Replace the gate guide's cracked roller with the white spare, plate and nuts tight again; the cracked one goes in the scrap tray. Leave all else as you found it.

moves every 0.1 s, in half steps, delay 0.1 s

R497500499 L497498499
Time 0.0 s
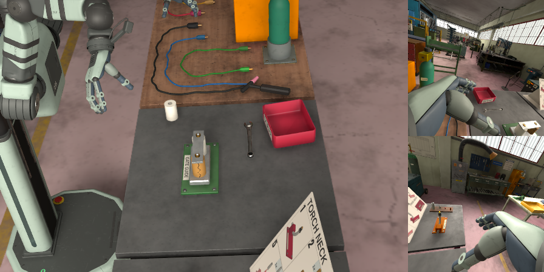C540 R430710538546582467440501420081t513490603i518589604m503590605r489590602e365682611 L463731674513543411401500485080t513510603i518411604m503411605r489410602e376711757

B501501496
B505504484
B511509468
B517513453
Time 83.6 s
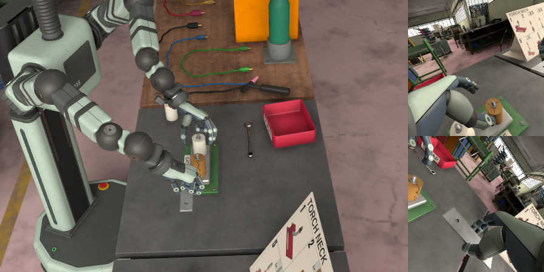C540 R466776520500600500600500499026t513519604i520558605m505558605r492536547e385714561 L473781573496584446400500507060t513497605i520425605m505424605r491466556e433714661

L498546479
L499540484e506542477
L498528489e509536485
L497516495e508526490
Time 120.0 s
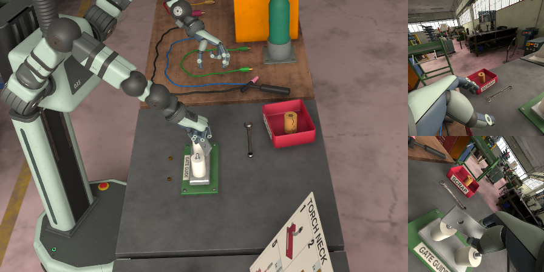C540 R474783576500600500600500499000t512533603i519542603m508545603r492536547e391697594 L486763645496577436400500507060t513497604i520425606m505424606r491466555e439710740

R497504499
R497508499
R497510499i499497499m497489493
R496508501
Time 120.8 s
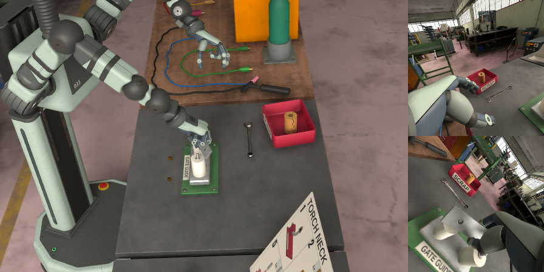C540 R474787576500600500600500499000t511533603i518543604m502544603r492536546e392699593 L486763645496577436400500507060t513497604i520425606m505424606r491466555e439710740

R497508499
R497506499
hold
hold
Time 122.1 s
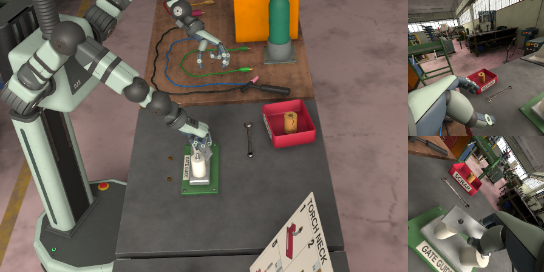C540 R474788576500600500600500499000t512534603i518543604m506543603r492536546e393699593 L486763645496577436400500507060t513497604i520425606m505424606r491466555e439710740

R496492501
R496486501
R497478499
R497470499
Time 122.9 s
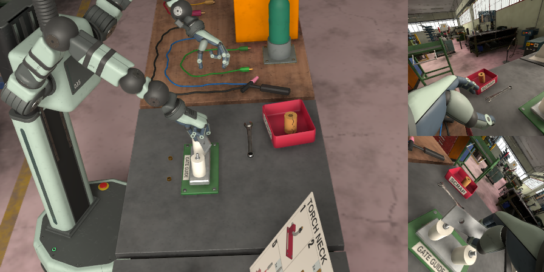C540 R473777572500600500600500499000t512534603i518542603m507543602r492536547e389696592 L486763645496577436400500507060t513497604i520425606m505424606r491466555e439710740

R490494427
R491498425
R491500425
R490498427501500497500
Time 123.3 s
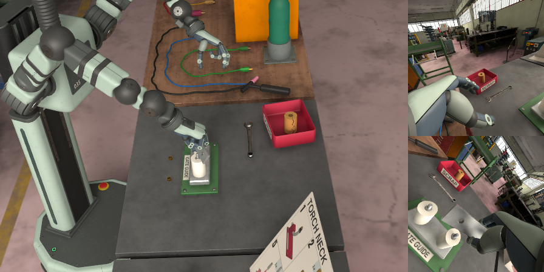C540 R472777557499600500600501499000t513534603i519542604m507543602r492536547e388699583 L486763645496577436400500507060t513497604i520425606m505424606r491466555e439710740

R489498426
R490498427
R490500427
R492500426
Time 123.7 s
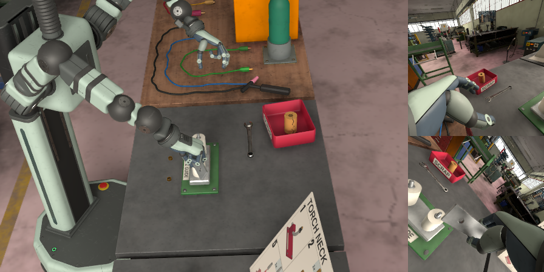C540 R470777541500600500600500499000t513534603i519542604m507543602r492536547e387704573 L486763645496577436400500507060t513497604i520425606m505424606r491466555e439710740

R490504427
R490512430
R492532448
R495552467
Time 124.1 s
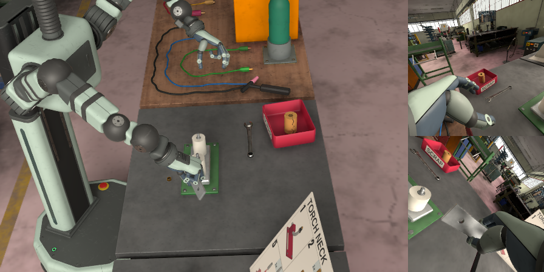C540 R468781527500600500600500499000t513534603i519542604m507543602r492536547e388713564 L486763645496577436400500507060t513497604i520425606m505424606r491466555e439710740

R497566485499502498500
R498570497
R497570502
R497570502
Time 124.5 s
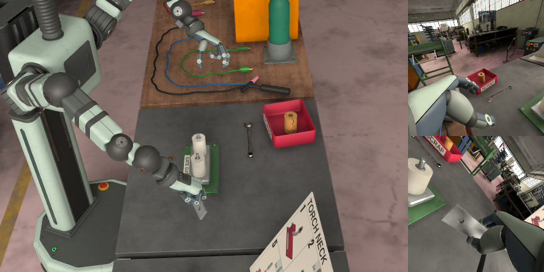C540 R468796524500600500600500498000t513534603i519542604m507543602r492536547e390720561 L486763645496577436400500507060t513497604i520425606m505424606r491466555e439710740

R498558501
R498542501
R499524503t505514495i499498500m497489493
R498512504
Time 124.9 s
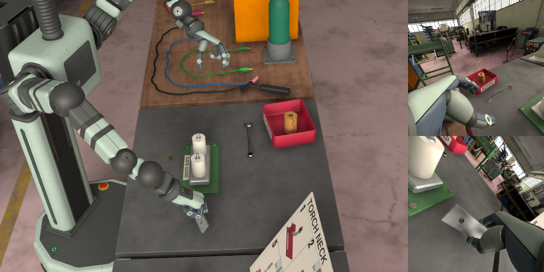C540 R468806524500600500600500498000t513534603i519543604m507543602r492536547e393726560 L486763645496577436400500507060t513497604i520425606m505424606r491466555e439710740

R497504502
Ri499494498
hold
hold
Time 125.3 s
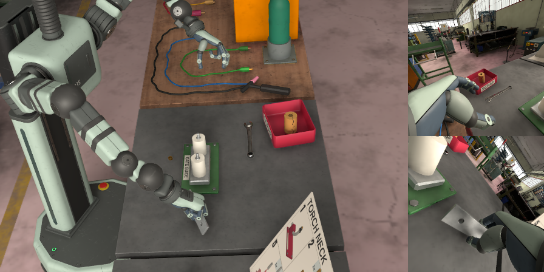C540 R468807524500600500600500498000t513534603i519543605m505543603r492536547e393726560 L486763645496577436400500507060t513497604i520425606m505424606r491466555e439710740

hold
hold
R498496504
hold
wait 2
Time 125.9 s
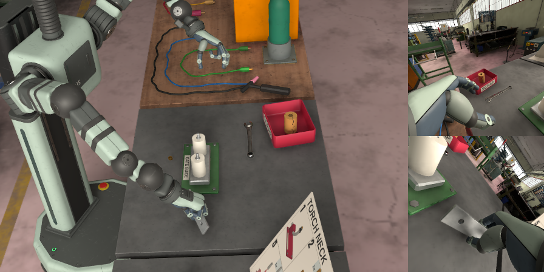C540 R468807525500600500600500498000t513534603i519543604m505543603r492536547e393726560 L486763645496577436400500507060t513497604i520425606m505424606r491466555e439710740

R498498501
R498502501
R498506501
R498506501
R497506502
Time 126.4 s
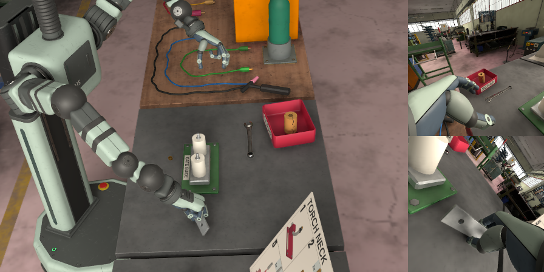C540 R469808525500600500600500498000t513534603i519543604m505543603r492536546e393727560 L486763645496577436400500507060t513497604i520425606m505424606r491466555e439710740

R497496502
hold
hold
R498498501
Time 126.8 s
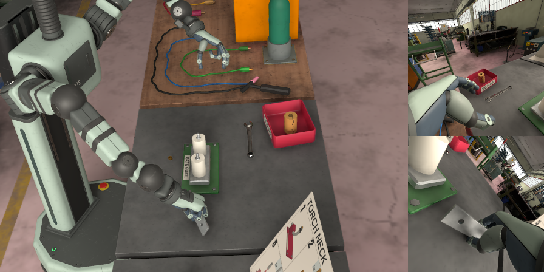C540 R468808525500600500600500498000t513534603i519543604m505543603r492536546e393727560 L486763645496577436400500507060t513497604i520425606m505424606r491466555e439710740

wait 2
Rt502509497i500498499m499493496
R498496501t500501500i500499500m500499500
R499496503t500499500i500501500m500501500
R501496502
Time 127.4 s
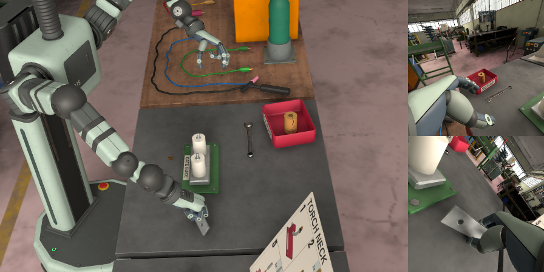C540 R469808525500600500600500498000t512532604i520544605m505545604r492536547e393727560 L486763645496577436400500507060t513497604i520425606m505424606r491466555e439710740

R502496503t501499500i500501500m500500499
R502496503i500501500m500500499
R502496503t501496500i500505500m500503499
R502496503t501491500i500512500m500509500r500499502
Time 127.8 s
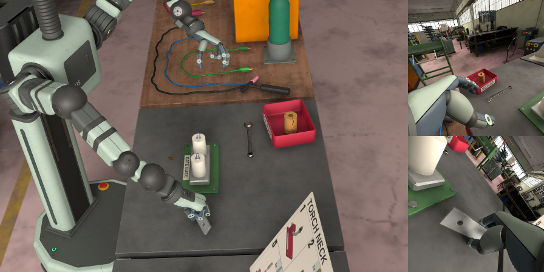C540 R469808525500600500600500498003t512530604i520546605m505547603r492537547e394727560 L486763645496577436400500507060t513497604i520425606m505424606r491466555e439710740

R502498503t501485500i500517500m500515501r500497506
R504498502t501482499i500521499m500519501r500499505
Rt501482500i500515500m499521500r500499505
R502498503t500488500i500510500m499521498r500500504
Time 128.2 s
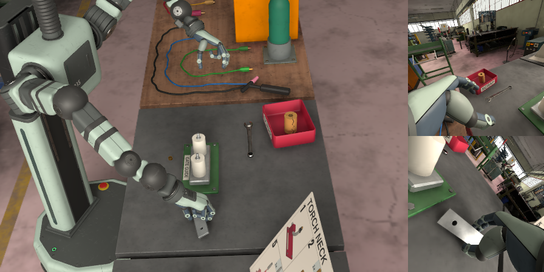C540 R471808525500600500600500498042t513512604i520567604m505567605r492535552e394728560 L486763645496577436400500507060t513497604i520425606m505424606r491466555e439710740

R502498503t499492501i500507501m499513499r500499503
R502498503m500502501
R503498501m501496502
R503498501
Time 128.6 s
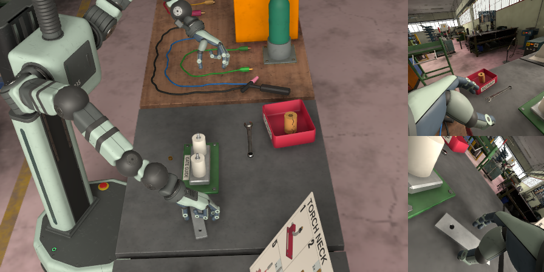C540 R472808526500600500600500498058t512504605i520573605m505577605r492534555e395728561 L486763645496577436400500507060t513497604i520425606m505424606r491466555e439710740

R502498503t500501500
R502498503
Rm500499500
hold
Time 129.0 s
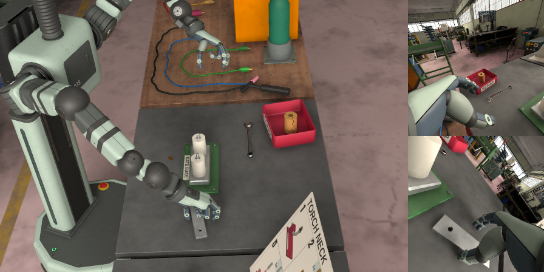C540 R472808526500600500600500498056t512505605i520574605m506574605r492534555e395729561 L486763645496577436400500507060t513497604i520425606m505424606r491466555e439710740

hold
R496492501
R496484501500498500500
R493482500500486500500
R493484500500476500500
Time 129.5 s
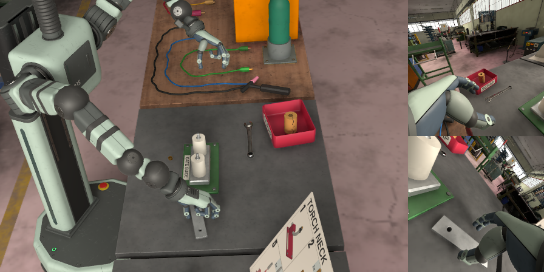C540 R472806526500600500600500502056t512505605i520574605m506574605r492534555e394728560 L486763645496577436400500507060t513497604i520425606m505424606r491466555e439710740

R493488500500474500500
R493492500500480500500
R493496500500488500500
hold
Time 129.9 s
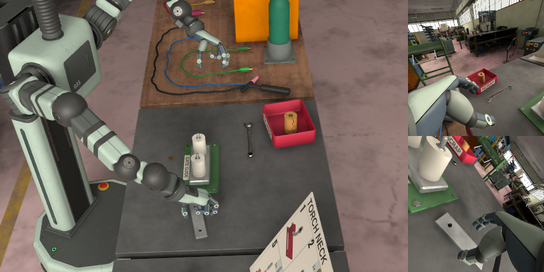C540 R471804525500600500599500517056t512505605i520574605m506574605r492534555e393732558 L486763645496577436400500507060t513497604i520425606m505424606r491466555e439710740

R497498502
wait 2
Rt500498500i499502500m499496499
Rt500493500i497508500m499481492
Rt501488500i495512500m499469477
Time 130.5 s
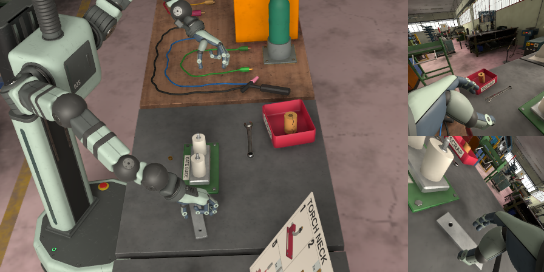C540 R471804525500600500599500517056t512503605i519576605m505568604r492534555e393732557 L486763645496577436400500507060t513497604i520425606m505424606r491466555e439710740

Rt500486499i494513499m500468465
Rm500481466
Rt500495499i498504499m500493481
Ri499502499m501498491
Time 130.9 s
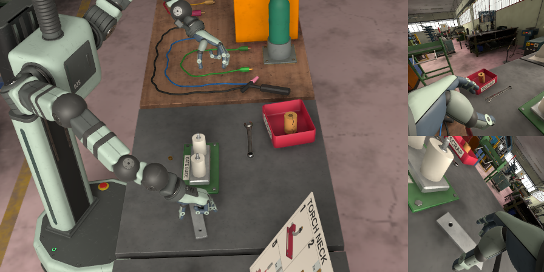C540 R471804525500600500599500517060t512490603i513589604m505537566r492534555e393732557 L486763645496577436400500507060t513497604i520425606m505424606r491466555e439710740

Rm501499496
Rt500501500i499498500
R498500501t500505501i499497501
R497502502t500508501i500495500
